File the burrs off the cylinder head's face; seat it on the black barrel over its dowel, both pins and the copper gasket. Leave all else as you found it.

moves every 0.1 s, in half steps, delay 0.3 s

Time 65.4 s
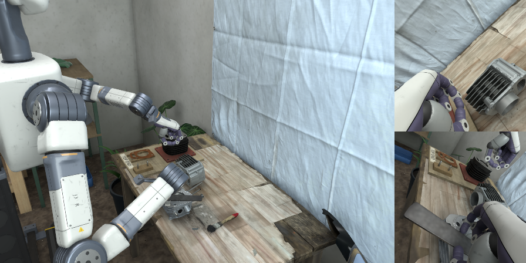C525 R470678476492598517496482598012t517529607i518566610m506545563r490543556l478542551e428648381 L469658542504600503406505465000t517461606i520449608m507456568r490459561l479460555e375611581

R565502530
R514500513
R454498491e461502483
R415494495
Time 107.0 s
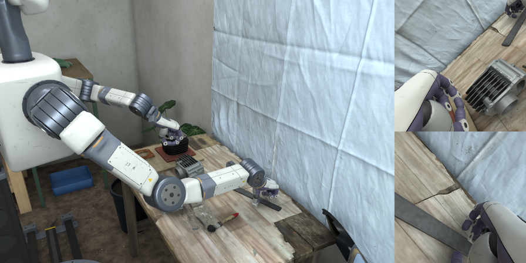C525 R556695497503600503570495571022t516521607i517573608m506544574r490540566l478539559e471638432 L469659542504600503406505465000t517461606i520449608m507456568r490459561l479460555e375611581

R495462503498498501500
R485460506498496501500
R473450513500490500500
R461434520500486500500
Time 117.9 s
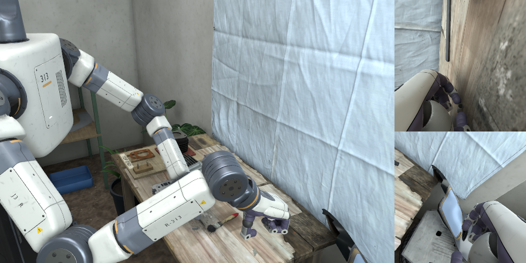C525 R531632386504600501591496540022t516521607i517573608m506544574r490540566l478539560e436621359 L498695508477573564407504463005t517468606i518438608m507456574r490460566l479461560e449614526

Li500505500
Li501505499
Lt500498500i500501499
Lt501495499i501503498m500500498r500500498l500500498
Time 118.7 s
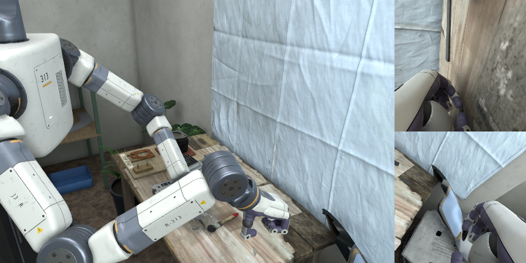C525 R531632386504600501591496540022t516521607i517573608m506544574r490540566l478539560e436621359 L498695508477573564407504463001t518468606i519447607m507456573r490460565l478461559e449614526

Li501504498m500500497l500500498
Lm500500497r500500497l500500498
Lm500500497l500500498
Li501505498m500500497r500499498l500499498
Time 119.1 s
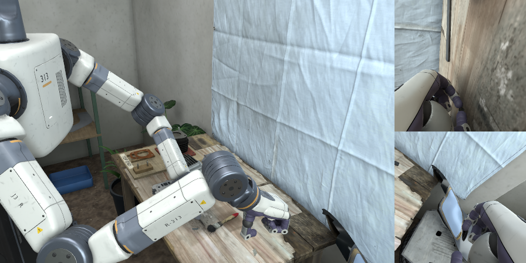C525 R531632386504600501591496540022t516521607i517573608m506544574r490540566l478539560e436621359 L498695508477573564407504463001t518467606i519446608m507456570r490460561l479460556e449614526

Lt500498499
Lm500499498r500499499l500499499
Lr500499499l500499499
Lt500498498m500499498r500499498
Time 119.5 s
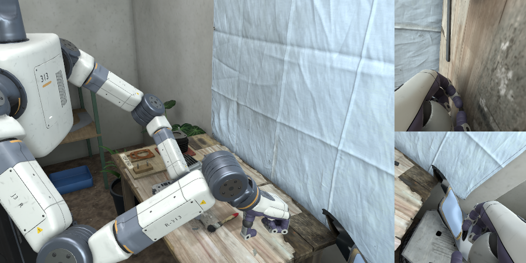C525 R531632386504600501591496540022t516521607i517573608m506544574r490540566l478539560e436621359 L498695508477573564407504463001t518467606i519446608m507456566r490459559l479460553e449614526

Ll500499499
L500500500r499499498
L500498500l500500499
L502494499
L503490496i501506496m500500499
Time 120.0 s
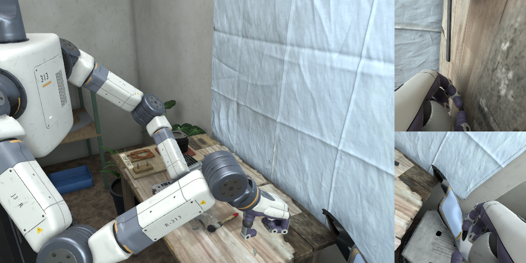C525 R531632386504600501591496540022t516521607i517573608m506544574r490540566l478539560e436621359 L498695508477573564407504463001t518466606i519446608m507455564r490458557l478458552e449614526

L503486496
L502484495
L502486495
L502492495
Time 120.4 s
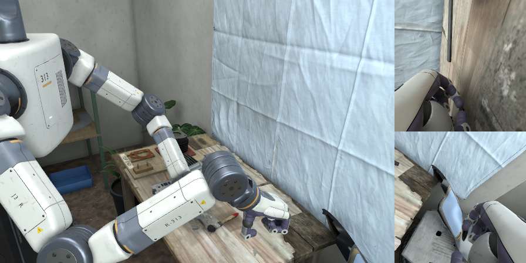C525 R531632386504600501591496540022t516521607i517573608m506544574r490540566l478539560e436621359 L499694508477573564407504463001t518466606i520446608m507455563r490458556l478458551e449613527

hold
hold
hold
L503498501494500497500
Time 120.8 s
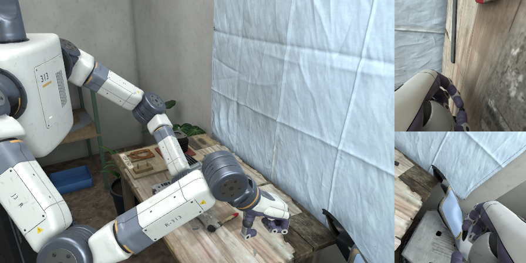C525 R531632386504600501591496540022t516521607i517573608m506544574r490540566l478539560e436621359 L499691507477573564407504463001t518466606i520446608m507455562r490458556l478458551e450612527

L506496499487500493500
L510496497481498490500
L513496495478498489500e500488525
L518496492477498488500e500488525
L525494491475498488500
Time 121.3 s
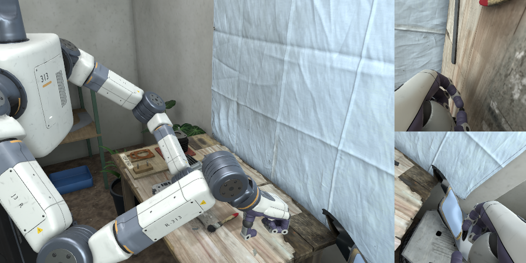C525 R531632386504600501591496540022t516521607i517573608m506544574r490540566l478539560e436621359 L499691507478575562407504463001t518466606i520446608m507455562r490458556l478458551e450612529

L525496488473498488500
L528496489472498486500
L529496486469498485500
L532496487468498483500
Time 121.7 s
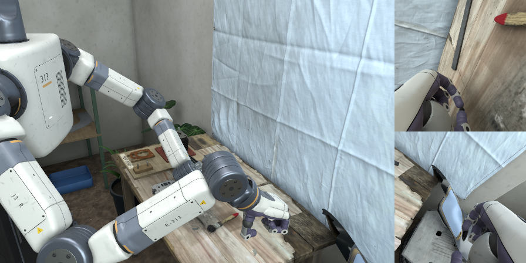C525 R531632386504600501591496540022t516521607i517573608m506544574r490540566l478539560e436621359 L503690504484586548408505461001t518466606i520446608m507455562r490458556l478458551e449610534

L533498486468498483500
L532498487468498483500
L532498487465498483500
L530500488465498483500e486498524
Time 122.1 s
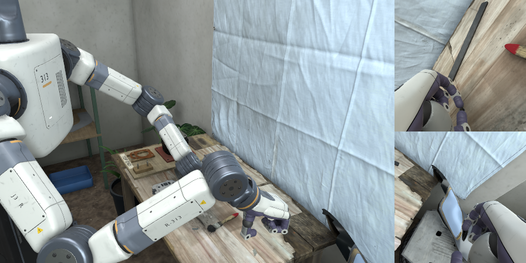C525 R531632386504600501591496540022t516521607i517573608m506544574r490540566l478539560e436621359 L509690502491595532409506458001t518466606i520446608m507455562r490458556l478458551e447609539

L528502489465498483500
L526500490468498483500
L523502492468498483500
L519504494468498483500
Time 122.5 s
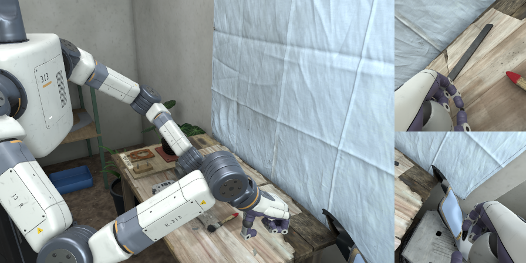C525 R531632386504600501591496540022t516521607i517573608m506544574r490540566l478539560e436621359 L517690497504600506411506455001t518466606i520446608m507455562r490458556l478458551e444610543

L514504497468498483500
L510504497469498485500
L506504499472498486500
L501504502474498487500
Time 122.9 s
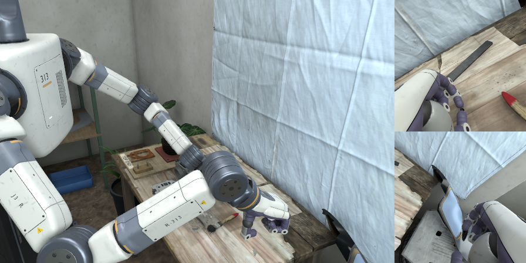C525 R531632386504600501591496540022t516521607i517573608m506544574r490540566l478539560e436621359 L522690495516597484412506452001t518466606i520446608m507455562r490458556l478458551e441611547

L499506503474498487500e476510515
L499506503477500488500
L499504503481500490500
L498504501484498493500
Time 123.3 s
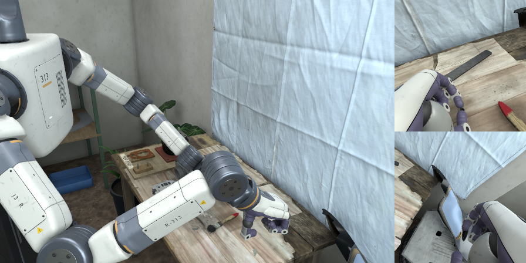C525 R531632386504600501591496540022t516521607i517573608m506544574r490540566l478539560e436621359 L524691494525590465413505450001t518466606i520446608m507455562r490458556l478458551e435614550

L498504501490498494500
L500502500
hold
hold
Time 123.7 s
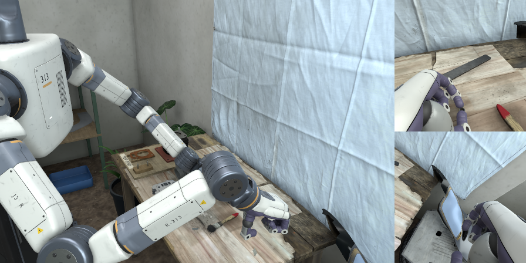C525 R531632386504600501591496540022t516521607i517573608m506544574r490540566l478539560e436621359 L524691494531583453414504449001t518466606i520446608m507455562r490458556l478458551e431616552

hold
L500506500
L500510500
L498512501
L499508503
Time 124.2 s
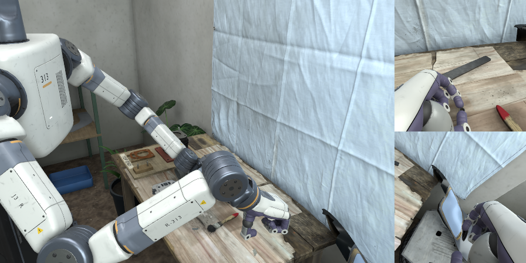C525 R531632386504600501591496540022t516521607i517573608m506544574r490540566l478539560e436621359 L524692494533581452414504449001t518466606i520446608m507455562r490458556l478458551e430617552

L498506501
L500504500
L500504500
hold
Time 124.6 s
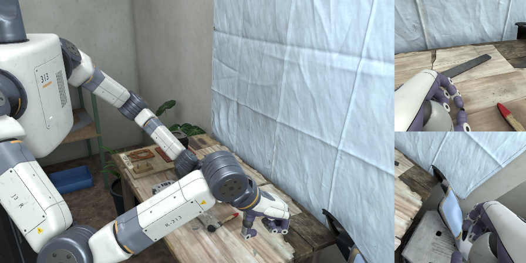C525 R531632386504600501591496540022t516521607i517573608m506544574r490540566l478539560e436621359 L524693494533581452414504449001t518466606i520446608m507455562r490458556l478458551e430618551

hold
Lt500499500i500503498
Lt500500501i500501500
L500502500t500502500i500498500
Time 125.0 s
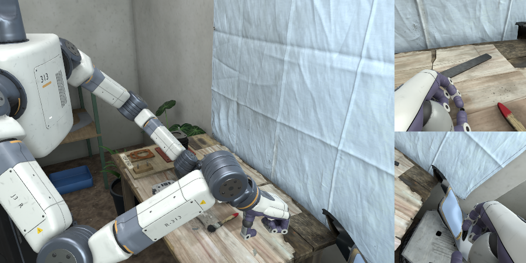C525 R531632386504600501591496540022t516521607i517573608m506544574r490540566l478539560e436621359 L524694494533581452414504449001t518466606i520446608m507455562r490458556l478458551e430618550

Lt500505501i500496500
Lt499509501i499488500m500501503r500501502l500500501
Lt499506500i498490500m500501507r501503503l500500503
Lt499500499i498494500m500501509r500502506l500501504
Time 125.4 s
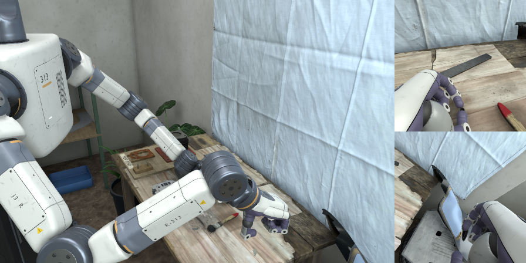C525 R531632386504600501591496540022t516521607i517573608m506544574r490540566l478539560e436621359 L524694494533581452414504449001t518467607i520446608m507455562r490458556l478458551e430618550

Lt500497499r500501504l501502506
Lm499500505r500500503
Lr500500502l501501502
L500498500r500500502l500500502
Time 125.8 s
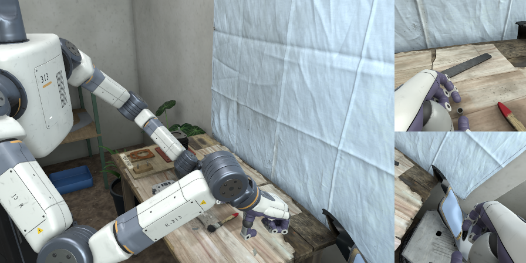C525 R531632386504600501591496540022t516521607i517573608m506544574r490540566l478539560e436621359 L524694494533581452414504449013t517474607i518435608m507456569r490460559l478459554e430618550

Lm500500501r500500502
Lr500500502l500500501
Lr500500502l501500501
Lr500500502
